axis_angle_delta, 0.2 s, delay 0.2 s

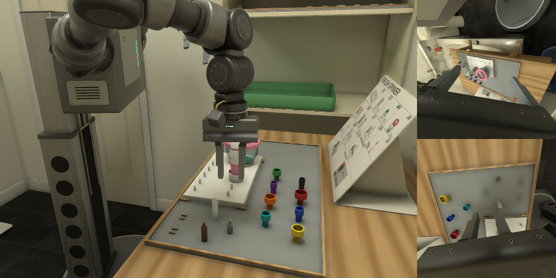R 445 -456 136, 1 -10 -100, -99 13 -2, 33. L 340 136 331, -6 -60 -80, 51 67 -53, 110. Base. Camera 420 -1072 440, -3 94 -35, 100 3 -2

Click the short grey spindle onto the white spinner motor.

right position: -0.4 -3.5 -6.4; rotation: -0.23 0.08 0.97 10.8
left position: 0.0 0.0 0.0
base: 0.0 0.0 0.0
